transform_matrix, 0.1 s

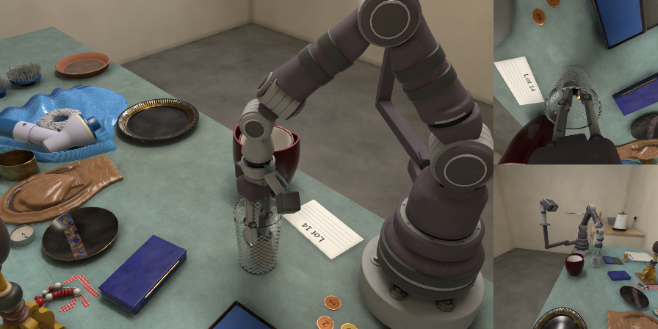R 238 -43 82, 0 0 -100, 74 67 0, 13. Camera 231 424 550, 4 -80 -60, -100 -4 -1
matrix: -0.672 0.741 -0.001 0.238 0.741 0.672 0.000 -0.043 0.001 0.000 -1.000 0.082; gripper: 0.013

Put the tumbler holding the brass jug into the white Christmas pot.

matrix: -0.675 0.738 0.013 0.238 0.738 0.675 -0.011 -0.043 -0.017 0.002 -1.000 0.127
